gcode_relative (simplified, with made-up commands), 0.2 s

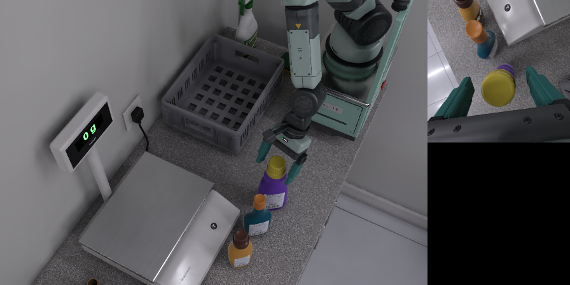R 41 404 194, 11 39 -91, 97 -26 0, 86. Camera -171 1100 1334, 28 -50 -82, -88 -48 -1

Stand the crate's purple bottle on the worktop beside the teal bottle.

G91 G1 X0.2 Y-1.0 Z2.4
